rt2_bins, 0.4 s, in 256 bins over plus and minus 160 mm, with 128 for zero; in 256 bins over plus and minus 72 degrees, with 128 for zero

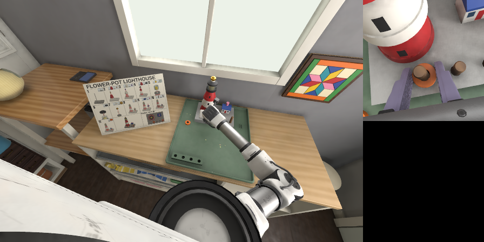R 824 41 53, 62 4 -78, 8 -100 1, 33. Base. Camera 242 24 698, 60 20 -78, 32 -95 0

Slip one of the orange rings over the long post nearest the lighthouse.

0 128 128 128 128 128 128 156 128 128 128
